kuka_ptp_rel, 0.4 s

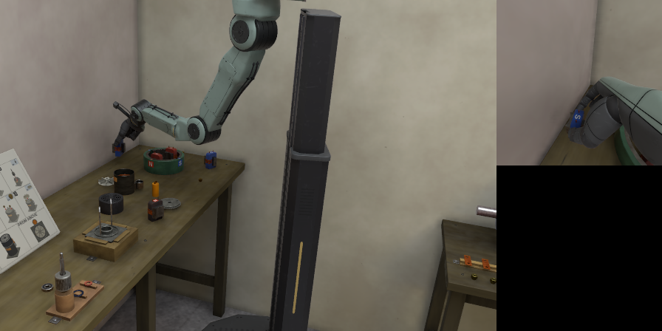R joints 40 23 72 -20 -50 76, 620 -490 112, 56 -8 -82, -14 -99 0, 25, tips 18 25 148, 22 85 150, 8 54 76, -13 51 68. Torso joints 762. Base. Camera 95 1588 828, -2 -93 -36, -100 -1 6

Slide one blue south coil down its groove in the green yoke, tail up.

PTP_REL {A1 1.75, A2 -6.48, A3 18.61, A4 -0.94, A5 -12.82, A6 -0.40}
GRIP(10.1)
SET_ring({ring_x 0.0, ring_y 1.0, ring_z 0.1})
